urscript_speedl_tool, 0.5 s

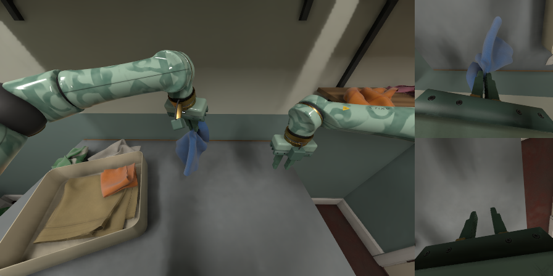R 261 388 312, 0 100 0, 100 0 -8, 31. L -46 277 387, 12 94 33, -95 2 30, 6. Base. Head 0 40. Camera 556, 0 64 77, 100 0 0

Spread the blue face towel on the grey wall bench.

speedl(in_tool([0.000, 0.000, 0.000, 0.00, 0.00, 0.00]), a=5) # right
rq_move(184) # right
speedl(in_tool([0.012, -0.055, -0.048, 0.03, 0.01, 0.06]), a=5) # left
rq_move(245) # left
set_base([0.000, 0.000, 0.000])
set_head([0.00, 0.00])
